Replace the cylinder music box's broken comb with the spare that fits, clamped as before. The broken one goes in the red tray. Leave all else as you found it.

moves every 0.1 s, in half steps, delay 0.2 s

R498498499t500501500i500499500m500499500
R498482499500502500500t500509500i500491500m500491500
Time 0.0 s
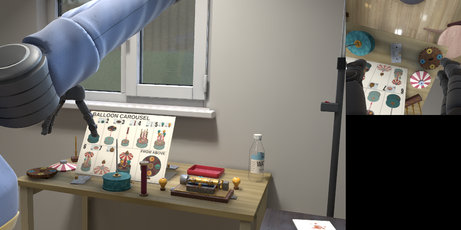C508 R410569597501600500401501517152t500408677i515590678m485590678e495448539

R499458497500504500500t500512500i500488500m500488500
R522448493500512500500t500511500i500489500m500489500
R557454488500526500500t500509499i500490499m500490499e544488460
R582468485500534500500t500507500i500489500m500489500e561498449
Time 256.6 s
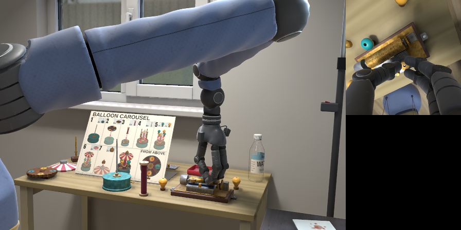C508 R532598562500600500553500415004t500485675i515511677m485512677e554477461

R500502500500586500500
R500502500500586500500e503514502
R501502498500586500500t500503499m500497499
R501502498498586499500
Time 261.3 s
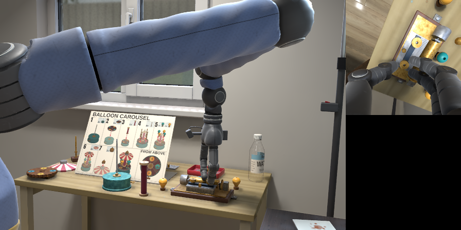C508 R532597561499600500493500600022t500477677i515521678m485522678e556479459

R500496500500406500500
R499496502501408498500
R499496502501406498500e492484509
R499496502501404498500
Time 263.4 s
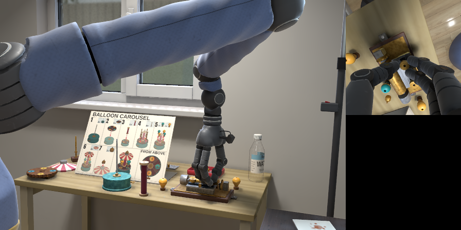C508 R533599562500600499426500432013t500481677i515517678m485515679e552471463

R499496497500568500500t500507497i500494498m500495498
R498496496500582500500t500508497i500493498m500494498
R497498498499586502500t500509496m500493497e508522498
R497498498499586502500t500510496i500493497m500493497
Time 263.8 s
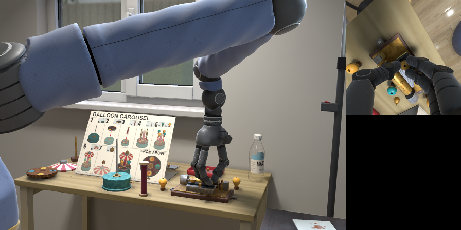C508 R533599562500600500415500448009t500483676i515515678m485515678e553474462

R497500498499584502500t500510496m500492497
R497502498499584502500t500507498i500497499m500498500e507522497
R497502498500584500500t500502500i500501501m500500501
R496502499500586500500
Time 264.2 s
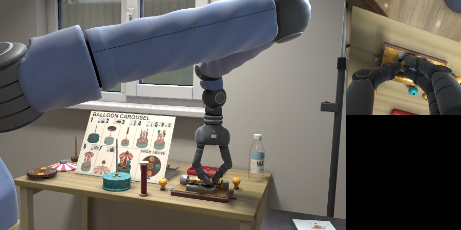C508 R533598561499600499402500518004t500485675i515511676m485512676e555478460

R497504501499586502500e506520499
R496502502499586502500
R496502502500580500500
R497504501500560500500t500503499i500506502m500496498
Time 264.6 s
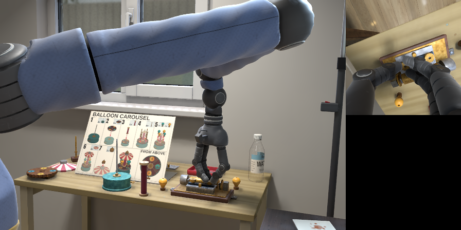C508 R533598560499600499433500574003t500486675i515507675m485516678e556481459

R499502502500540500500i500508503e503508499
R498496499500492500500
Ri500509504
Ri500503502
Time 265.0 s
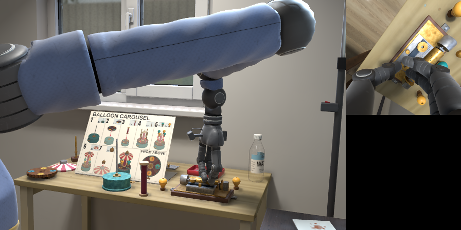C508 R532598560499600500474500597003t500485676i515505674m485516678e557484459

Rt500503499i500498500
Ri500496499m500498500
R497500501
R497502501500502500500i500499499m500497499
R498502499500504500500
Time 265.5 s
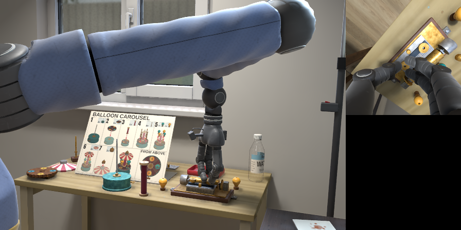C508 R532598560499600500464500593005t500486676i515511677m485515677e557483459

R498504499500508500500
R498504499500514500500
R498504499500520500500
R498504499500524500500i500500501
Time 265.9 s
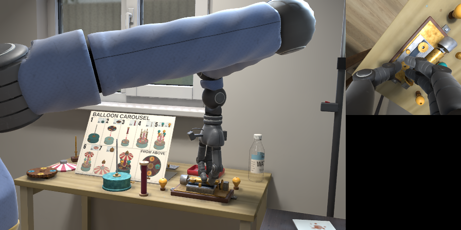C508 R532598560499600500469500595005t500485676i515511676m485515677e557483459

R498504499500526500500
R498504499500528500500
R500504500500528500500e497494505
R500504500500526500500i500503501m500495499e492480509
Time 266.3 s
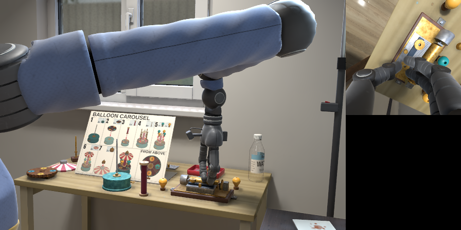C508 R532598560499600500487500599004t500486676i515509676m485516677e557485458

R500504500498516499500
hold
hold
R498498499i500502501m500496499
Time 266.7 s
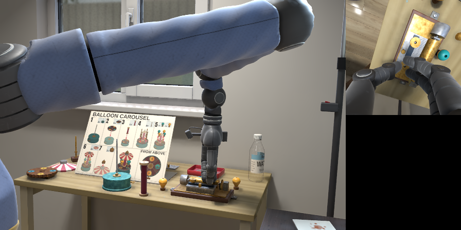C508 R532598561499600500502500600004t500485676i515508676m485515678e556482459

hold
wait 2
R498496499
hold
Rt500503499
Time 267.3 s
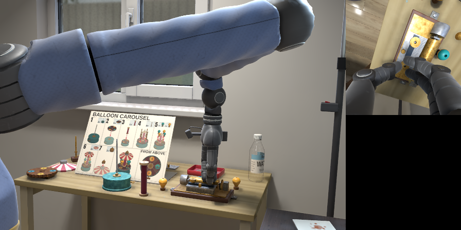C508 R532598561499600500502501600004t500486676i515509676m485515678e556482459

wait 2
R498502499t500501500i500501501m500498500
R498506499t500497500i500505501m500502500
R498506499t500493501i500509501m500505500
R498506499500498500500t500495501i500506501m500502500
Rt500498501i500497501m500497501
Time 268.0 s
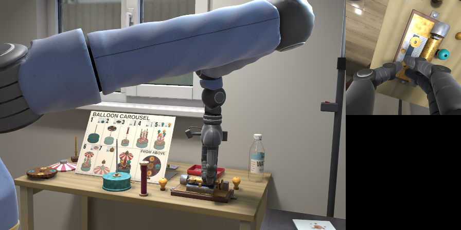C508 R532598561499600500502500600003t500487675i515510677m485514677e556482459

Rt500499501i500500501m500502501
R497496498501502498500t500506498i500496499m500497499
Rt500514494i500492496m500491496
Rt500516493i500489495m500489495
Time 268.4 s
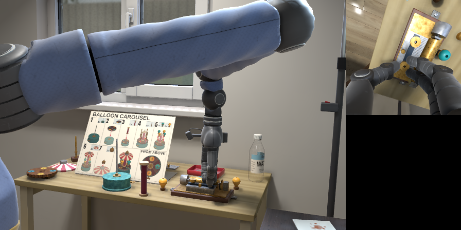C508 R532599561499600500501500600012t500481677i515515679m485516678e556482459

R498498499t500510495i500492496m500491496
Rt500510496i500491496m500490496
Ri500494498m500493498
Rt500503500i500498500m500497500
